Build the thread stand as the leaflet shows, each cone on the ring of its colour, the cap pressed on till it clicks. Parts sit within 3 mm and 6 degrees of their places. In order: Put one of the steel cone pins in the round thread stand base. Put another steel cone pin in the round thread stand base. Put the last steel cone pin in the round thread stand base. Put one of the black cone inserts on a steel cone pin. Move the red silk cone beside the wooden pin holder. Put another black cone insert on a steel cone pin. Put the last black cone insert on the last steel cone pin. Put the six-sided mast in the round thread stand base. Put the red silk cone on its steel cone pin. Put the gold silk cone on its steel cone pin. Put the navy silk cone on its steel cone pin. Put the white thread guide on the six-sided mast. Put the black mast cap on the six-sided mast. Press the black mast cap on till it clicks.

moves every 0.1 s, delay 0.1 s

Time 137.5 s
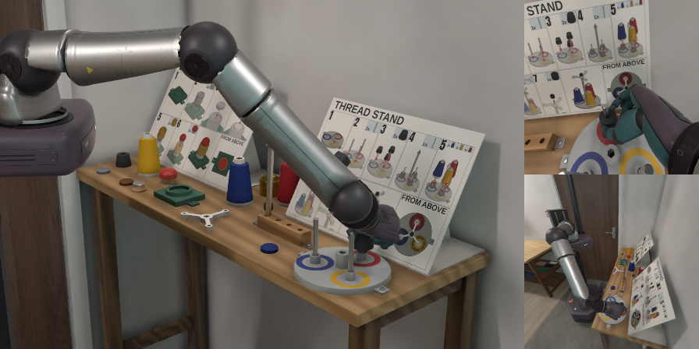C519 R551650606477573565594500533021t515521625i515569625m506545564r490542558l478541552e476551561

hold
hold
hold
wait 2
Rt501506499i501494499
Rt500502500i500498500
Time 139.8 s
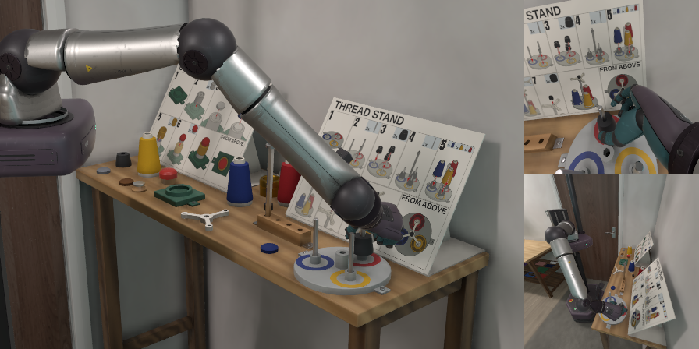C519 R552646603478573565595500532038t515510625i515584626m506544574r490541566l479539560e476549560

R488467532500519500500e484455489
R482472548501523500500e481462482
R479475554500524500500e478481468
R481480546500520500500e479502460
R483485535500513501500e483513463
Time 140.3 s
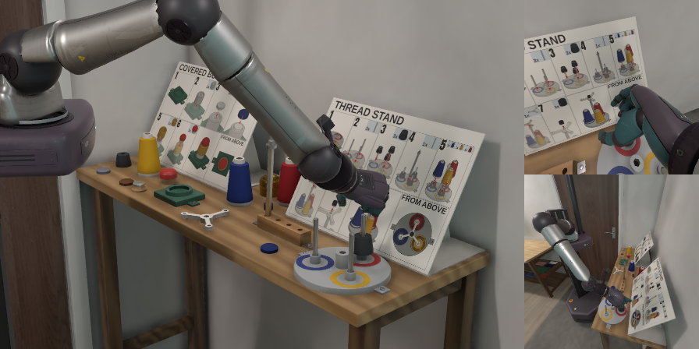C519 R549634616497572569600499506038t515511625i515584626m506544574r490541566l479539560e469534555

R485490525500508502500e493505485
R488492520500506501500e502490509
R491494518500506501500e508473531
R493494517499507500500e510467543
R494493516500508500500e509467547
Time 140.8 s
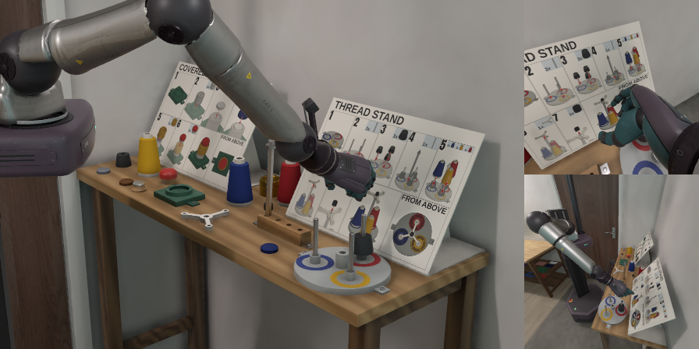C519 R544630626504572569600500494038t515511625i515584626m506544574r490541566l479539560e466533550

R493491520500510499500
R489487530500514499500
R485482542500519499500
R482478552500523499500
R480475556499526499500
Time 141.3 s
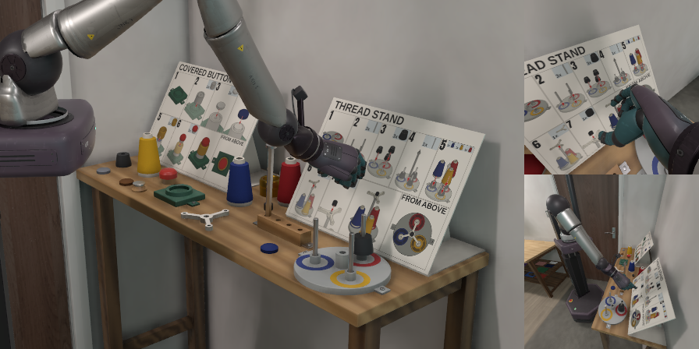C519 R541627637515572568598500478038t515511625i515584626m506544574r490541566l479539560e469518574

R479474558499527499500
R478474560500527499500
R477476560500527499500
R475480560500527499500
R471486559501527500500
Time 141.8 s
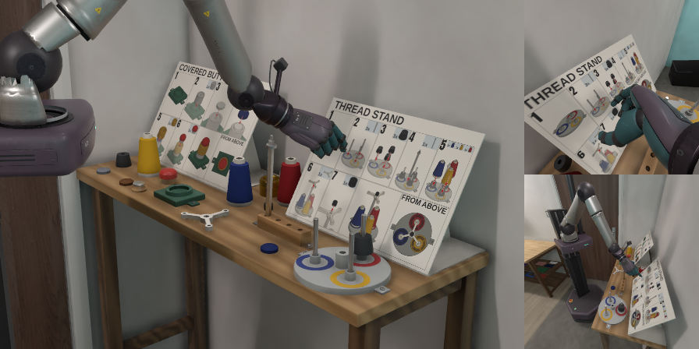C519 R535618659538572559584499446038t515511625i515584626m506544574r490541566l479539560e459505615

R467494557501527500500
R462504553501527500500
R457514548500527500500
R452525544500527501500
R450532540500526501500
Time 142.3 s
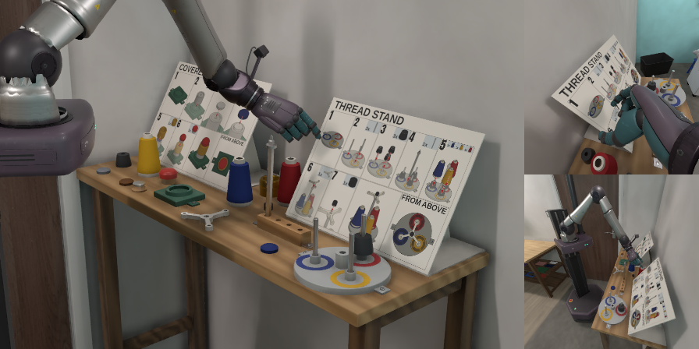C519 R523617679557570543561499421038t515511625i515584626m506544574r490541566l479539560e444507641

R453539535501525501500
R461542530500521500500
R477538522500515500500
R492531515500509500500
R501519507
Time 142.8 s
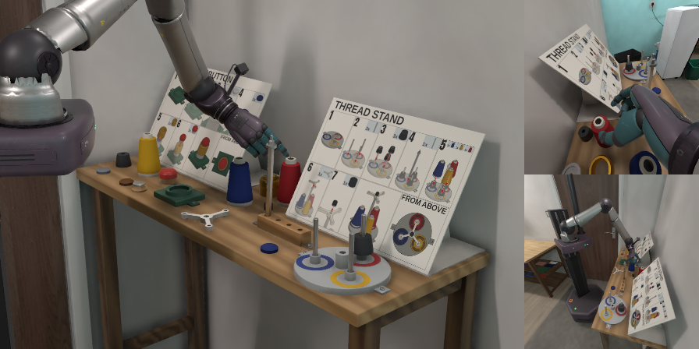C519 R509631692566571525536500407038t515511625i515584626m506544574r490541566l479539560e442524656

R503511503
hold
hold
R500499500
hold
hold
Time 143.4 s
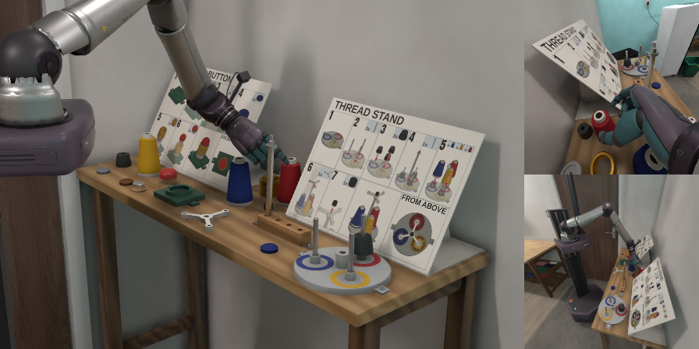C519 R510636693566571524534500406038t515511625i515584626m506544574r490541566l479539560e443530659

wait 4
R499499498
hold
hold
hold
R504504499
R508509499
R511514500
R512515501
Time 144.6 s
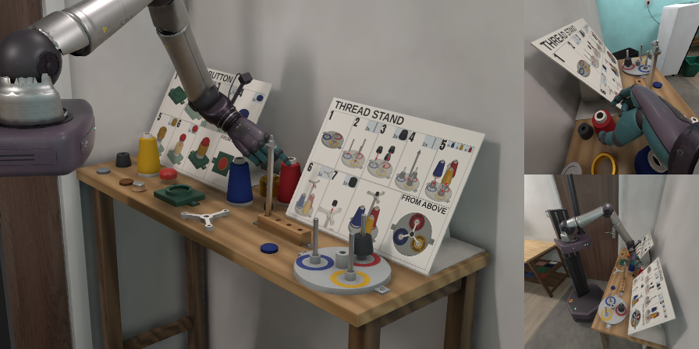C519 R512638693566571524534500406038t515511625i515584626m506544574r490541566l479539560e444533659

R511514502
R510512502
R507508501
R505505501
hold
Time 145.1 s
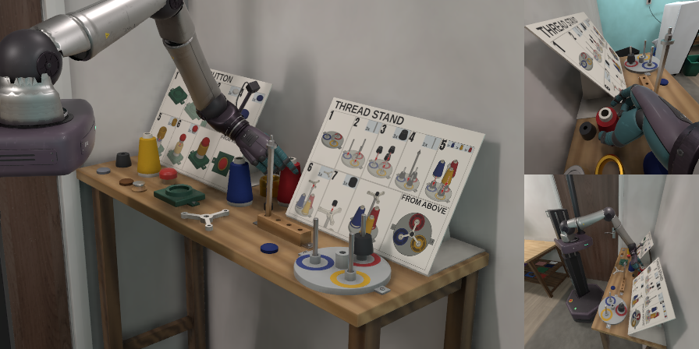C519 R516642694566571524534500406038t515511625i515584626m506544574r490541566l479539560e446538660

hold
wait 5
Rt500503500i500496500
hold
Rt500504500i500496500
Rt500503500i500495500
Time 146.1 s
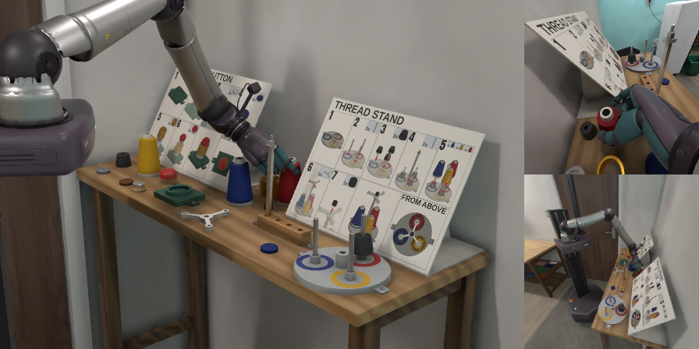C519 R516643694566571524534500406035t515512625i515581626m506544574r490541566l479539560e446539660

Rt500504500i500495500
Ri500495500
Rt500504500i500494500
Rt500505500i500494500
Rt500502499i500497499
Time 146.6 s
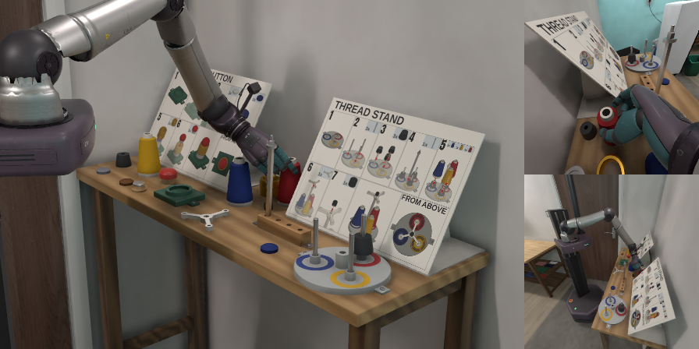C519 R516643694566571524534500406027t515517625i515574626m506544574r490541566l479539560e446539660

Rt500506499i500494499m500500498r500500499l500500499
Rt500509498i501491498m500500497r500500497l500500497
Rm500500497
Rt501510499i501491499m500500497r500500497
Rm500500497r500500497l501501498
Rm500500497l501501498
Ri501490498m500500497r499500497l501501498
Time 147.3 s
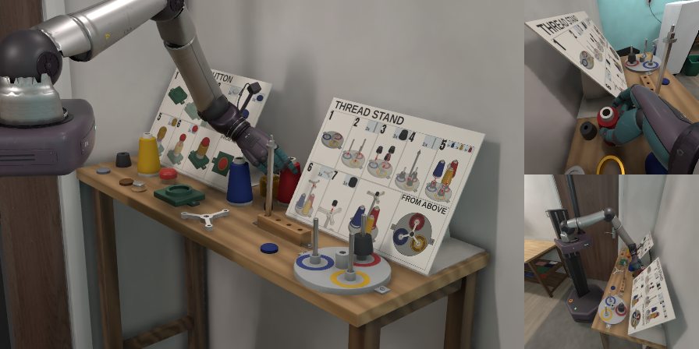C519 R516643694566571524534500406026t515518624i515573626m506544570r491541562l479540556e446539660

Rm500500497r499500497l500500498
hold
Ri501491498m500500497r500501497l500500498
R499493499
R499483499
R496471495m500501498r500501499l500501499
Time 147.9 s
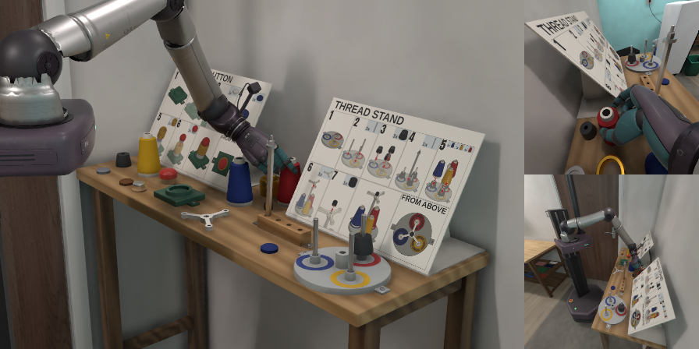C519 R516642694566571524534500406026t515518625i515573625m506544564r490541557l479541552e446538660

R490462488e492464492
R480462475
R469469462
R459478451
R454485444
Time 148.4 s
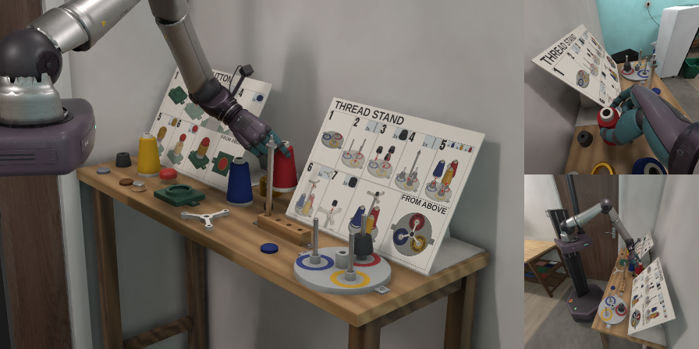C519 R510630687566571524534500406027t515518625i515573625m506545563r490542556l478542552e443525656

R451488440
R451489439500501500500
R452492438r500501499l500500499
R454495437
R464504438e489489497
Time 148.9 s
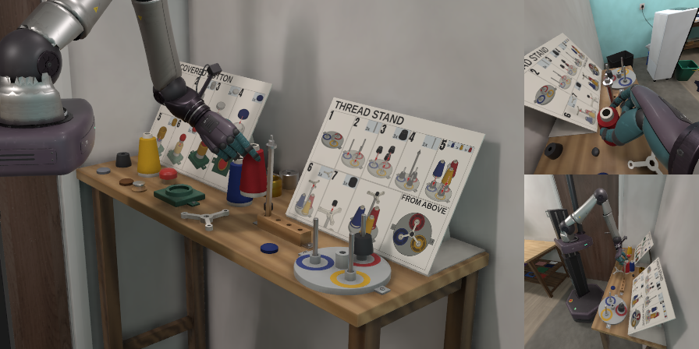C519 R492626665566571524534500406027t515518625i515573625m506545563r490542556l478542551e437510651

R479516443
R494526453
R502530466
R504530478
R503529488
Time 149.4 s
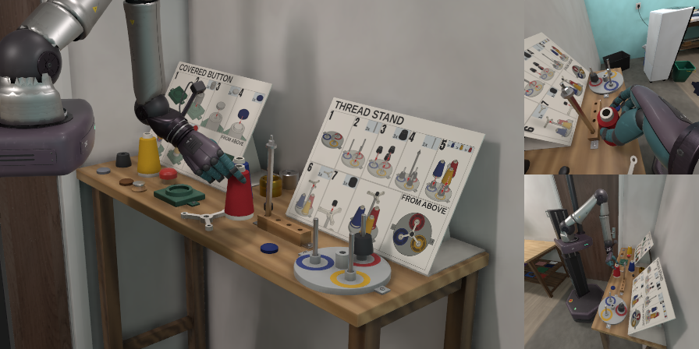C519 R486633646567571524533500406027t515518625i515573625m506545563r490543555l478542551e436511651

R501525493
R500519497
R499513498
R499507499
R499504499
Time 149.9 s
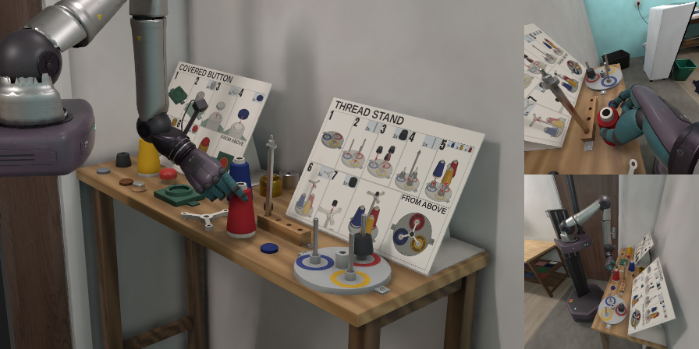C519 R487642644567571524533500406027t515518625i515573625m506545563r490543555l478542551e440520656

hold
hold
hold
hold
hold
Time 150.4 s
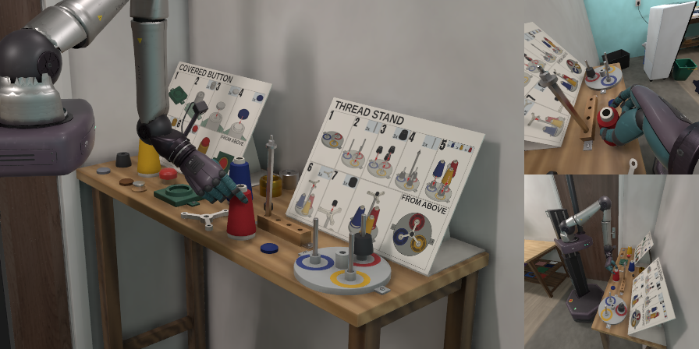C519 R487643644567571524533500406027t515518625i515573625m506545563r490543555l478542551e440521656

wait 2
Rt500505499i500495499
Rt499500500i500499500
Rt500498500i500502500
Rt500496500i500504500
Rt500495500i500507500m500499503r500499502l500499501
R499499499t500497500m500499507r500498506l501498505
Rm500499509r500499505l501499504
Ri500501500r500499503l501498504
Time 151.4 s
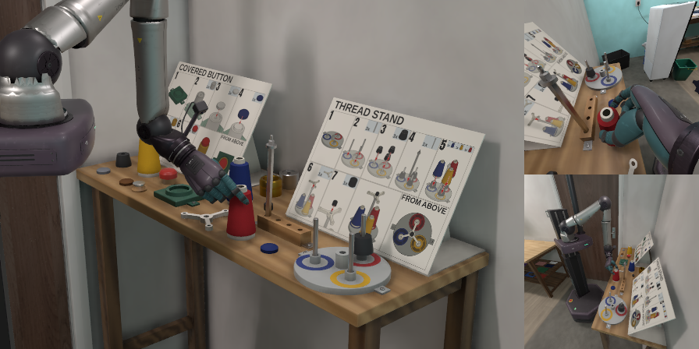C519 R487643644567571524533500406035t515512625i515580625m506544565r490542558l478540552e440521656

Rm500500505r500499505l500499504
R499498499l500499504
R495494497r500500504l500501503
R487486495l501500502
R483479497500499500500
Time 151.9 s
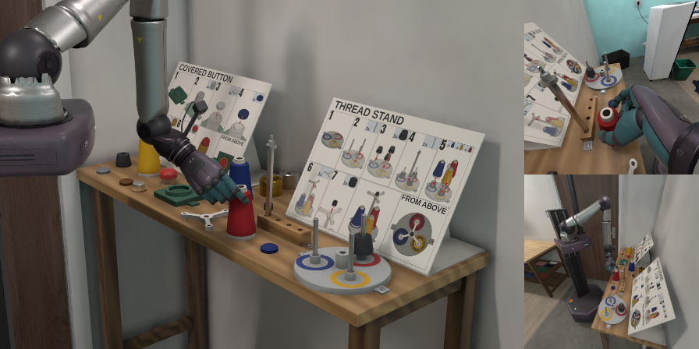C519 R487642644566571523533500406035t515512625i515581625m506543574r490540565l478539559e440520656

R482472504500498500500
R492471518500496500500
R507475535499495501500
R521482549499494501500
R531488557499493501500
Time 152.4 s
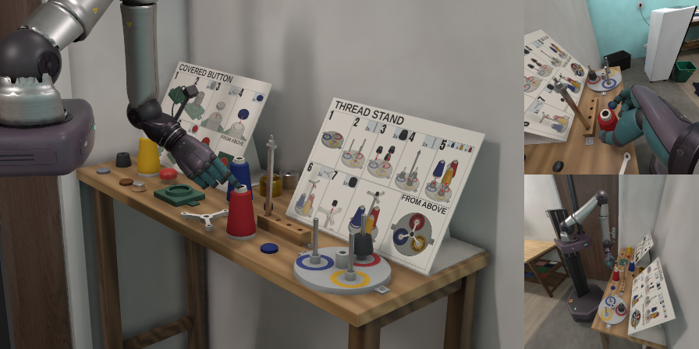C519 R483633648565571525536500407035t515512625i515581625m506544574r490540566l479539560e436512653

R536493560500493501500
R539497560500493501500
R540502559500494501500
R542507557500494501500
R543510556500495501500e514530511
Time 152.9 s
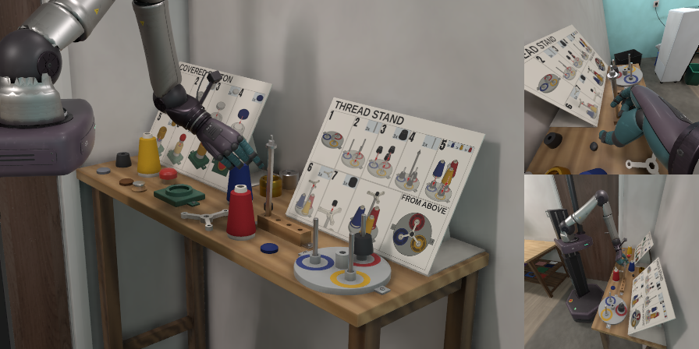C519 R496631671562573530544500410035t515512625i515581625m506544574r490540566l479539560e438513652

R544512555500495501500
R543514554500495501500
R542516551500495501500
R538518543
R532520533500497500500
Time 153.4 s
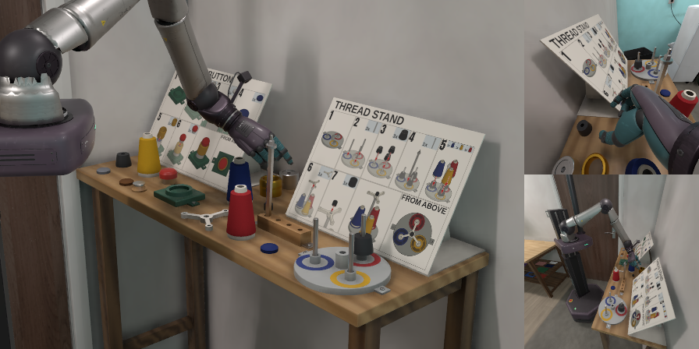C519 R513636693558574533550500413035t515512625i515581625m506544574r490540566l479539560e444526656

R526523522500498500500
R522526514
R518527508
R515525504
R511520501
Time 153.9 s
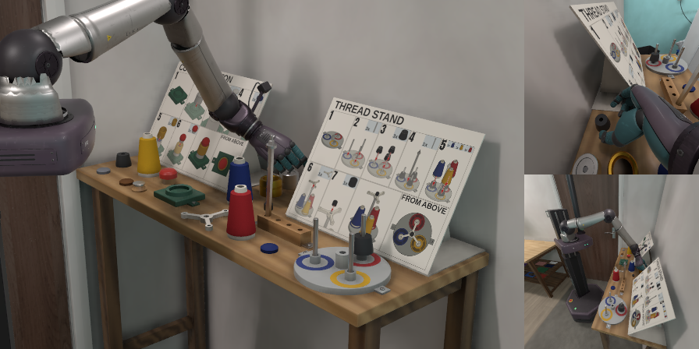C519 R524645702557574534552500414035t515512625i515581625m506544574r490540566l479539560e449541658

R507513500
R504507499
hold
hold
hold
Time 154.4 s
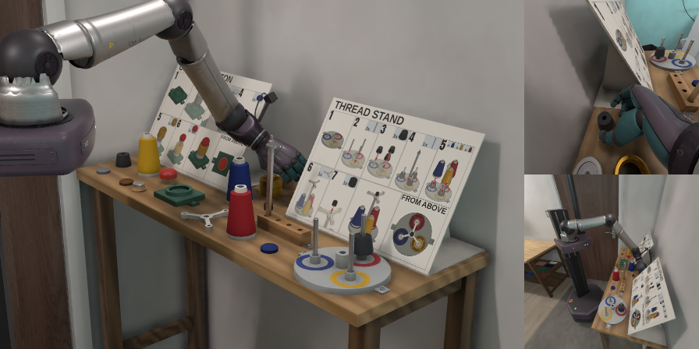C519 R527651703557574535552500415035t515512625i515581625m506544574r490540566l479539560e451548659

hold
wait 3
R503505498
R507510497
R509516497
R510517499
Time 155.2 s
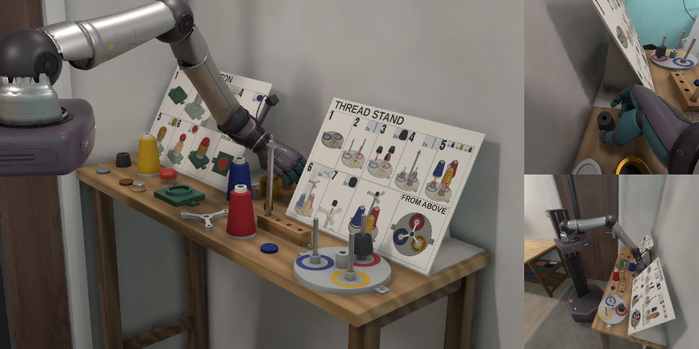C519 R529653703557574535552500415035t515512625i515581625m506544574r490540566l479539560e451550658

R508518500
R507515501
R504511501
R502507501
hold
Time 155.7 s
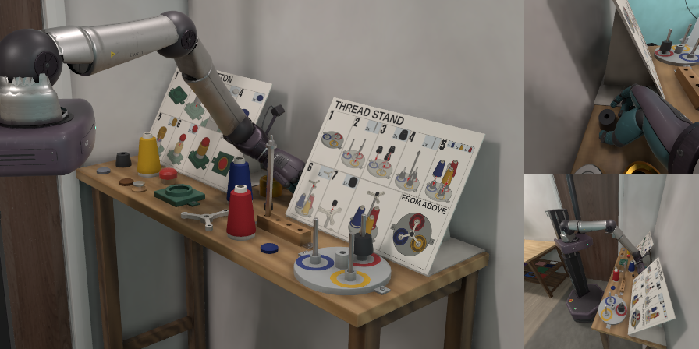C519 R532659703557574535552500415035t515512625i515581625m506544574r490540566l479539560e452558658

R500501500
hold
hold
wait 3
Rt500505500i500495500
hold
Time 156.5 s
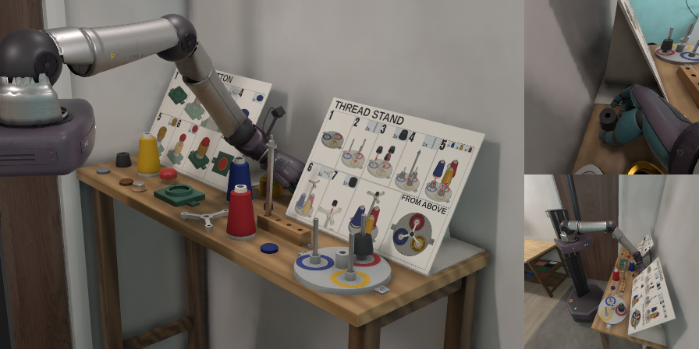C519 R532660703557574535552500415035t515512625i515581625m506544574r490540566l479539560e452559658

Ri500495500
Rt500504500i500495500
Rt500504500i500495500
Rt500504500i500495500
Rt500504500i500495500
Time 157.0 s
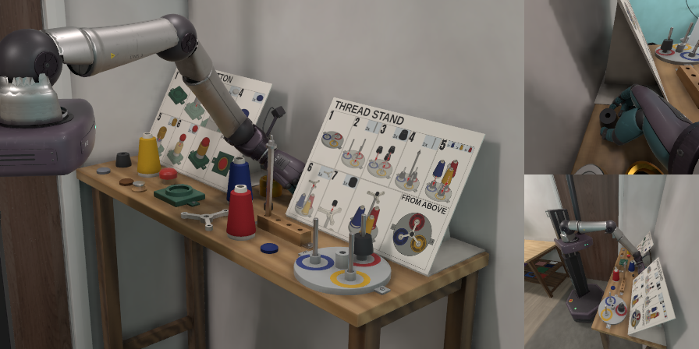C519 R532660703557574535552500415024t515519625i515573625m507544574r490540566l479539560e452559658

Rt500505500i500495500
Rt500501500i500499500
Rt501505499i501495499m500500499r500500499l500501499
Rt501507498i501493498m500500497r500500497l500500497
Rt501509498i501491498
Rm500500497r500500497l501500497
Rt500508499m500500497r500500497l501501497
Rm500500497
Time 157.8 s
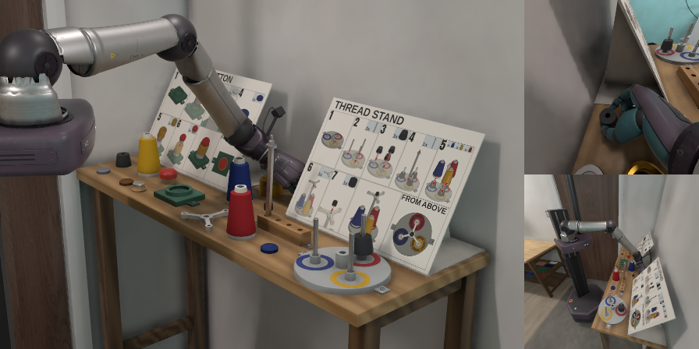C519 R532660704557574535552500415020t515522624i515570625m507544570r491540562l479539556e452559658

Rm500500497r499500497l500500498
Rm500500497l500500498
hold
Rm500501498r500501498l500501499
R499492499
R499480499
R498466500e498470499
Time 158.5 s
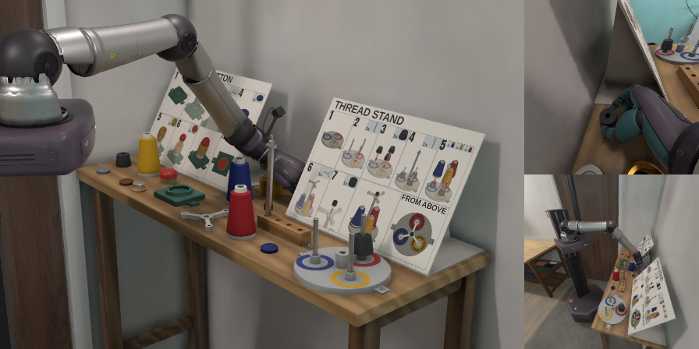C519 R532660703557574535552500415021t515521624i515570625m507544565r490541558l479540553e452559658

R496454501e496460499
R493444506
R489436511
R485431516
R482428519
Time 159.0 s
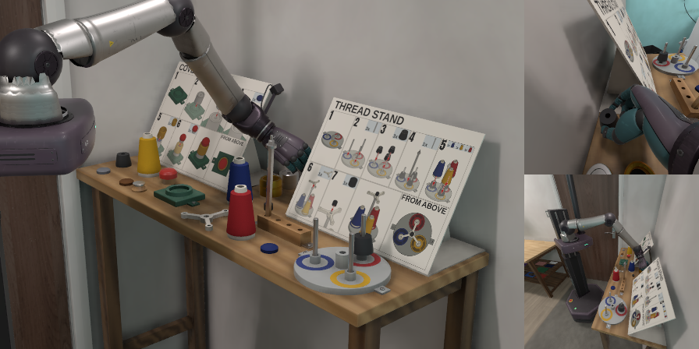C519 R530641706557574535552500415021t515521624i515570625m507545565r490541558l479541553e450540657

R481426516
R481425510
R483430494e485447483
R487439473e486443475
R492454452e488444469
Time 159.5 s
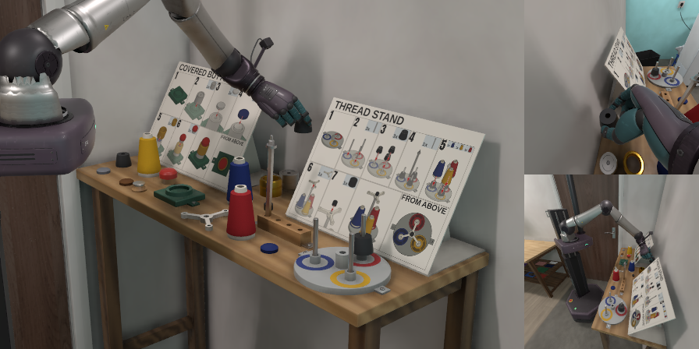C519 R524616711557574535552500415021t515521624i515570625m507545565r490541558l479541553e446525654

R497470435
R501484426500501500500
R503493422
R504497422
R504498421
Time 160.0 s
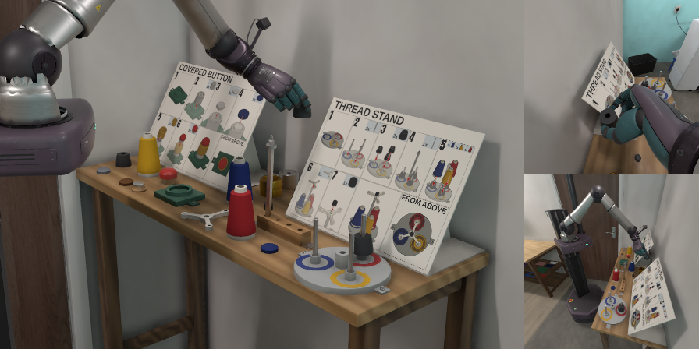C519 R523604689558574535552500415021t515522624i515570625m507545565r490541558l479541553e443505641

R504499421500501500500
R504499420
R504499420500502501500
R504499420
R504499421
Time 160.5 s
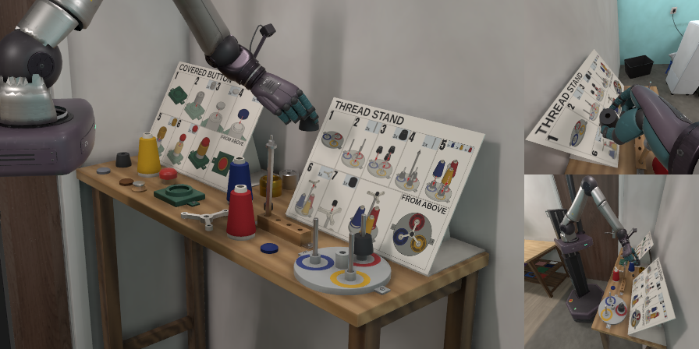C519 R525603659558574534551500414021t515522624i515570625m507545565r490541558l479541553e442496628

R504500421e498488474
R504500421500501500500
R503500421
R504501421
R506503422
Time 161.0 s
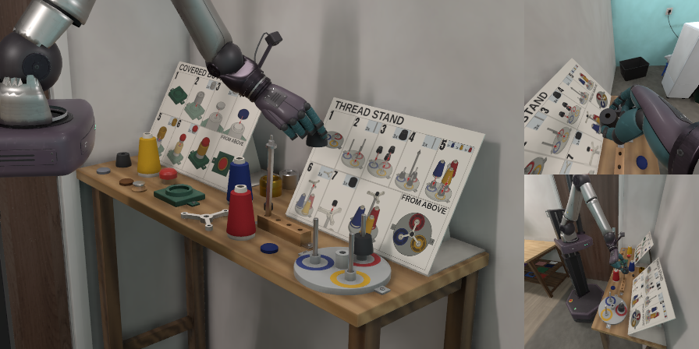C519 R527603629558574534550500413021t515522624i515570625m507545565r490541558l479541553e442491618

R509510423500501500500
R513517426
R517528431
R521537437
R523543447
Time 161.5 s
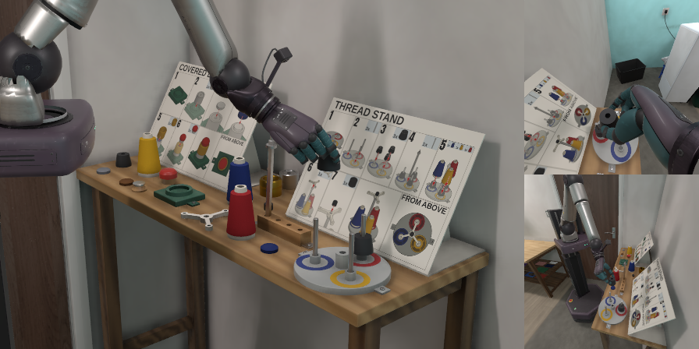C519 R531608600558574533549500413021t515522624i515570625m507545565r490541558l479541553e449492604

R523547457
R518544470
R511539481
R505529490
R502518496
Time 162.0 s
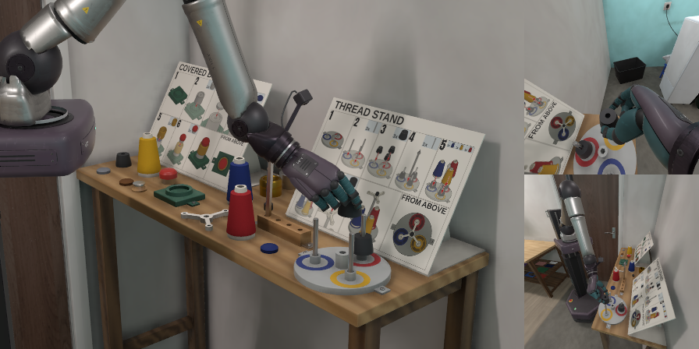C519 R540625584558574533549500413021t515522624i515570625m507545565r490541558l479541553e464506592

R500510498
hold
Rt502508499r500501499l500501499
hold
R499499500
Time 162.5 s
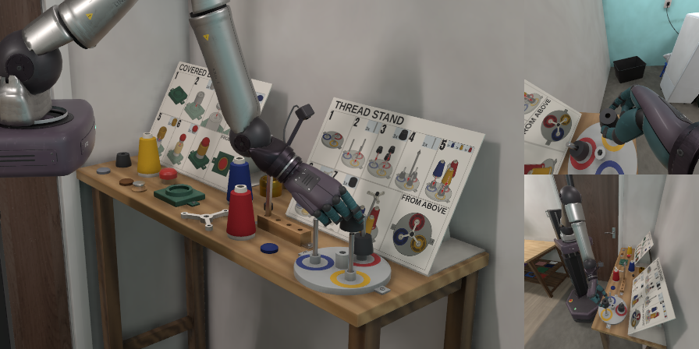C519 R540630583558574533549500413021t515522624i515570625m507545565r490541558l478541553e467510591

hold
hold
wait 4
Rt500508499
hold
hold
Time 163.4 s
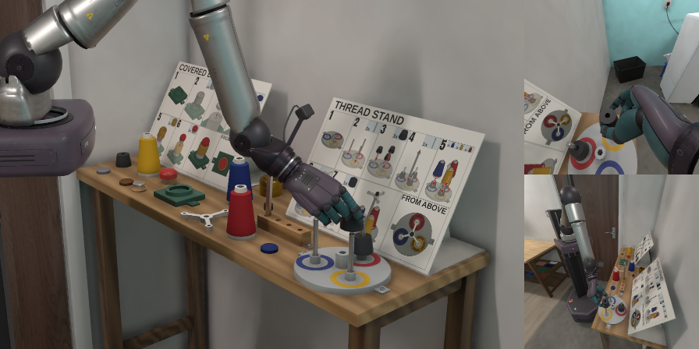C519 R540630583558574533549500413021t516522625i515570625m507545565r490542557l478542552e467510591

R500500499
R500501498
R501504498
R500507499
R500509499
R499510500
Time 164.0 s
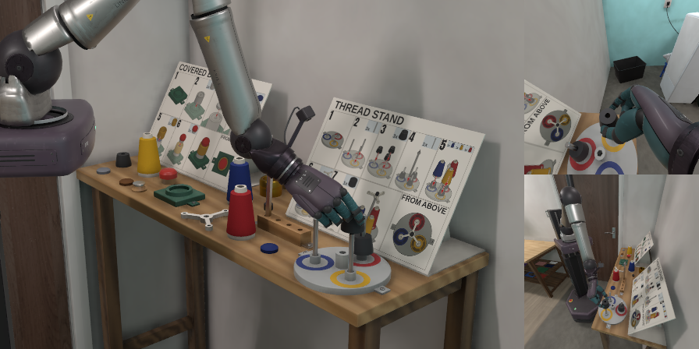C519 R541631583558574533549500413021t516522625i515570625m507545565r490542557l478542552e467511591

R499514499
R499518500
R499526499
R499534500
R499538499t499508498
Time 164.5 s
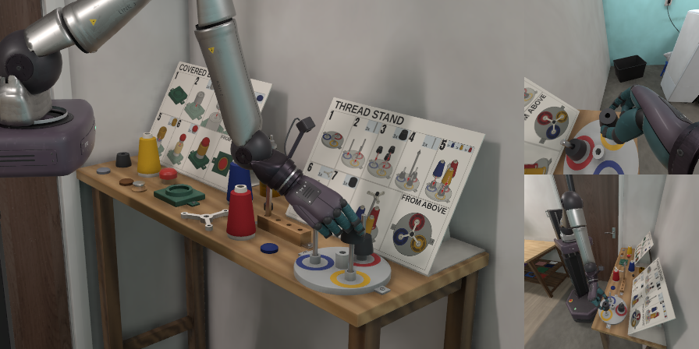C519 R541637583558574533549500413021t516522625i515570625m507545565r490542557l478542552e471516590

R499538499
R498532499499500500500
R498524500
R498515500
R499507500500500500500
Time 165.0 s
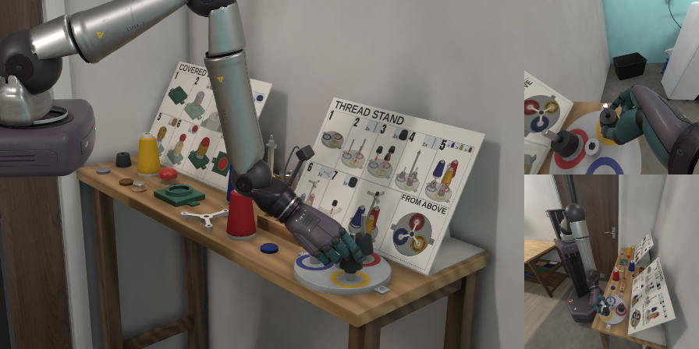C519 R541651583558575532549500413021t514522624i515570625m507545565r490542557l478542552e477529589

hold
hold
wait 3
R499500500
hold
Rt502508499
